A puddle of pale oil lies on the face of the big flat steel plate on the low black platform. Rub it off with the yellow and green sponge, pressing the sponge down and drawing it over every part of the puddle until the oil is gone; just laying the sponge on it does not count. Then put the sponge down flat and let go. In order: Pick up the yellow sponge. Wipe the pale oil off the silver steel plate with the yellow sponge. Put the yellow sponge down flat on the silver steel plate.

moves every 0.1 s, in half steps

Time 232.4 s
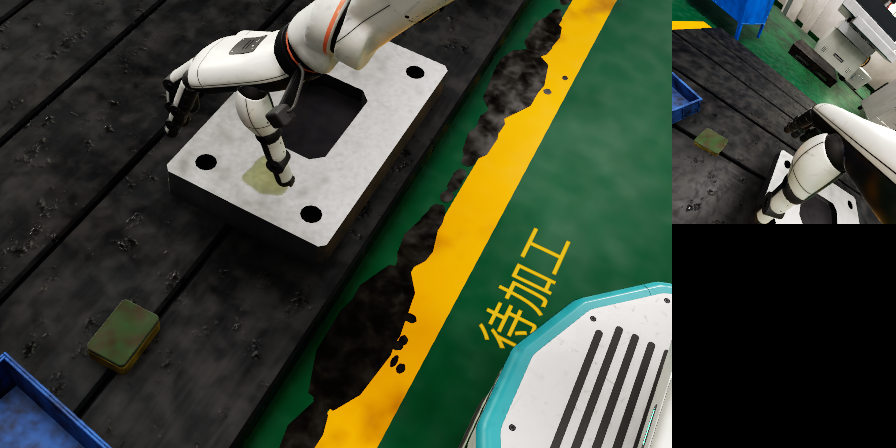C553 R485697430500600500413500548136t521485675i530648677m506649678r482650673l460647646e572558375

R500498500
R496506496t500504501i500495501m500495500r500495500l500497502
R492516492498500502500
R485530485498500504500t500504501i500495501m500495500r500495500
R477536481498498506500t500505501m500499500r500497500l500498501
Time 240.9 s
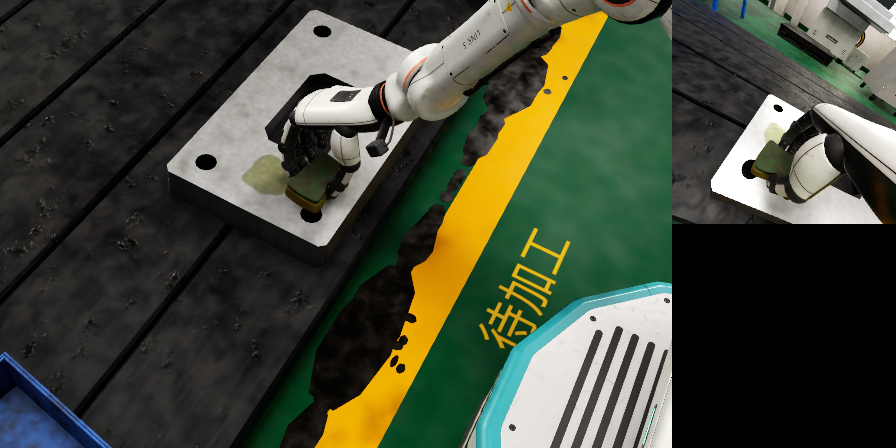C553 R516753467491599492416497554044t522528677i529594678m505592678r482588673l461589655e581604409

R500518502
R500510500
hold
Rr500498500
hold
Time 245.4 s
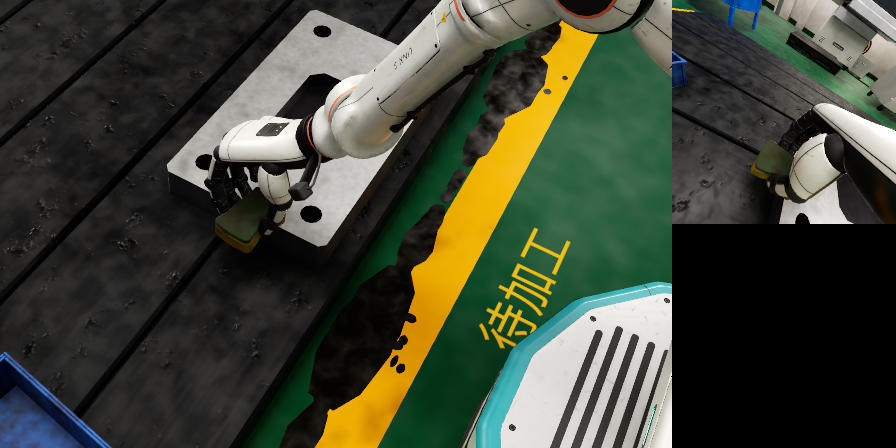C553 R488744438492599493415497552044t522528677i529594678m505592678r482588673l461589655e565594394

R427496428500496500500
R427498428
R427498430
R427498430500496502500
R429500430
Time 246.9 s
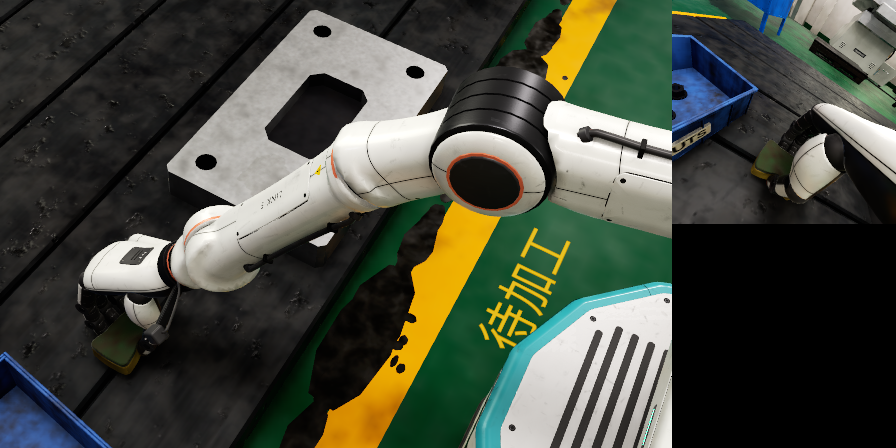C553 R448766400493599492412498547044t522528677i529594678m505592678r482588673l461589655e545623368

R500522502
R500510502
hold
R502500502500498502500
hold
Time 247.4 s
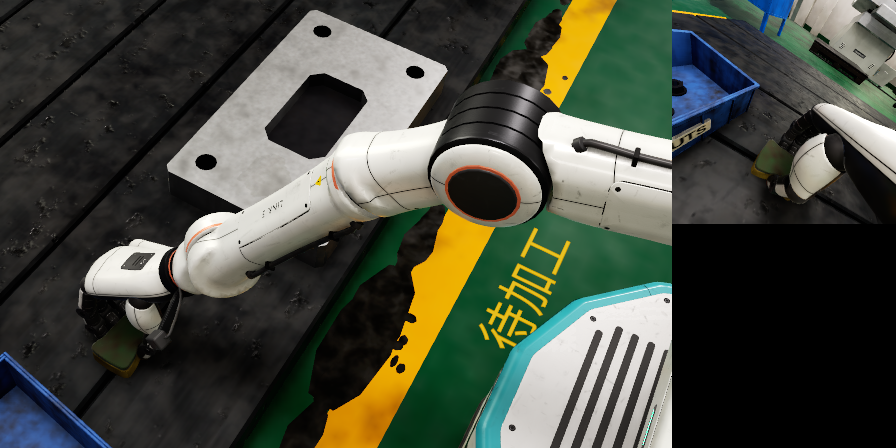C553 R448768400492599492411497546044t522528677i529594678m505592678r482588673l461589655e546627368

hold
R500498500
hold
Ri500498500m500499500r500499499l500501500
Rt499500500i500505501m500507501r500507500l500508502
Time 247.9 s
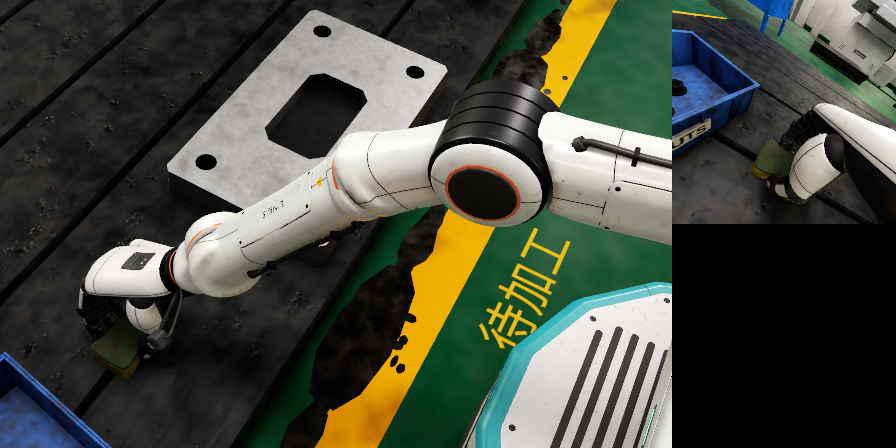C553 R448768400492599492411497546045t522528677i529595679m505593678r482589673l461590655e546627368

Rt499490500i501518501m500518501r500517501l498522503
Rt499483500i500524500m500525500r500533500l499532500
Rt499484499i500522498r500528499l499526498
Rt500490499m500514499l502515497
Ri500505499
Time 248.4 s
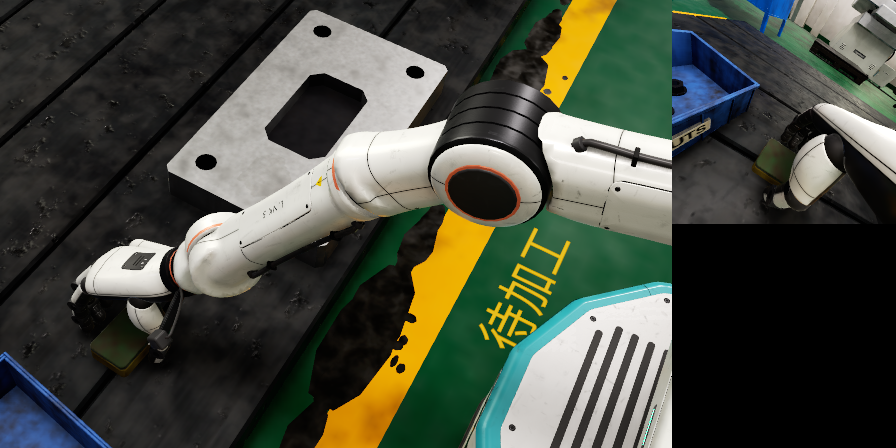C553 R448768400492599492411496546092t521509677i530623678m505621678r482624673l460626656e546627368

Ri500501500
Rt500501500
Rt500501500l500502499
R500496500
R500488500
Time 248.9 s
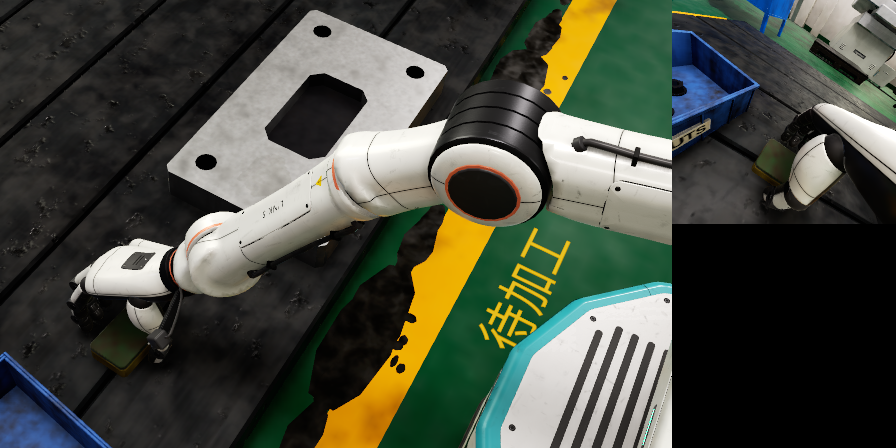C553 R448768400492599492411496546093t521510676i530624678m505624678r482624673l462623656e546627368

R500476500
R500460500
R504448498
R508434496
R512428493
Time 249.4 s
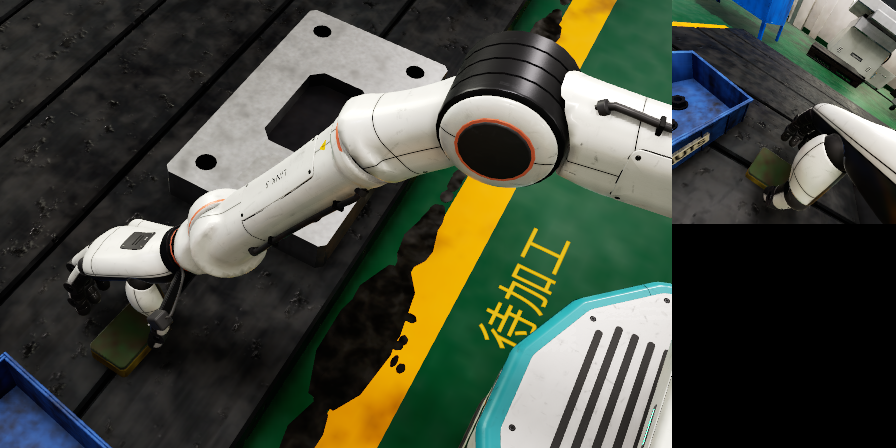C553 R449755400491599492411495546093t521510676i530624678m505624678r482624673l462622656e545614368

R517434489500500498500
R519446487
R515462489
R510474492
R506486494
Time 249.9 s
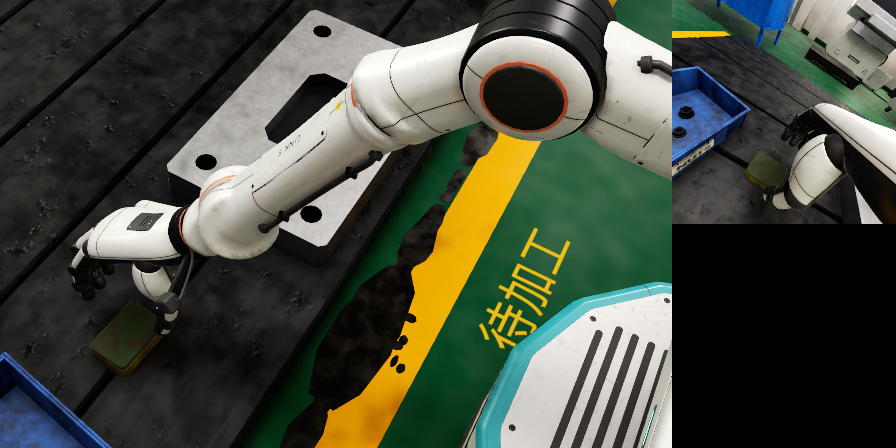C553 R453743398492599493411496546093t521510676i530623678m505624678r482624673l462622656e546599368

hold
hold
hold
hold
hold
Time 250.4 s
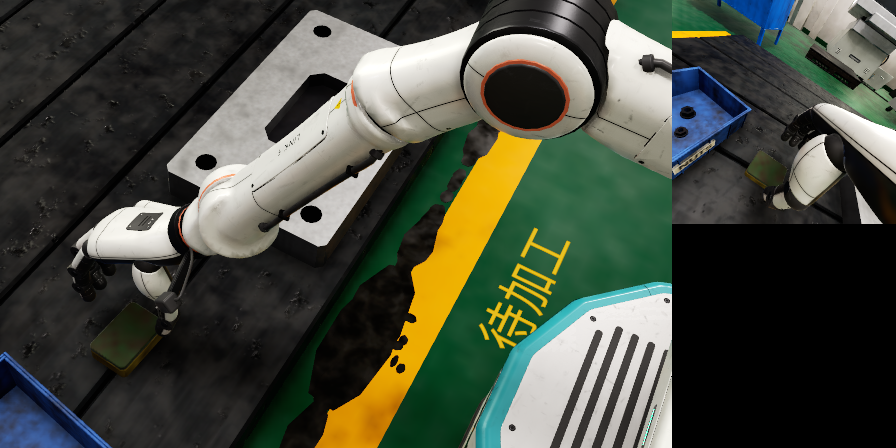C553 R453743398492599492411496546093t521510676i530624678m505624678r482624673l462622656e546599367

hold
hold
hold
hold
hold
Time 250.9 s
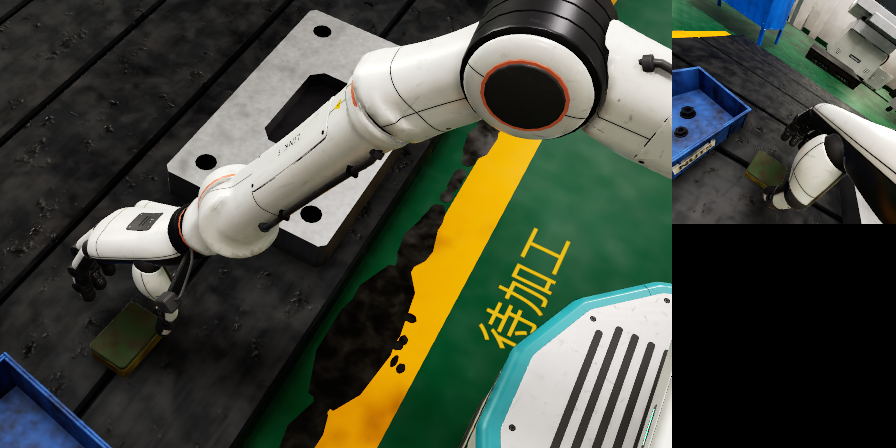C553 R453743398492599492411497546093t521510676i530624678m505624678r482624673l462622656e546599367

hold
hold
hold
hold
hold
